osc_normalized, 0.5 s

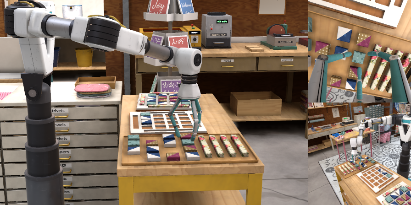R 632 -164 44, 0 0 -100, 99 -12 0, 61, tips 0 -37 199, 32 18 199, -32 18 199. Base. Camera 659 -1818 605, -9 96 -25, 100 9 -1

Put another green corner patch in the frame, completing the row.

[0.005, -0.004, -0.086, 0.000, 0.000, 0.000, 0.36, 0.000, 0.023, 0.000, -0.021, -0.010, 0.000, 0.020, -0.010, 0.000, 0.000, 0.000, 0.000]
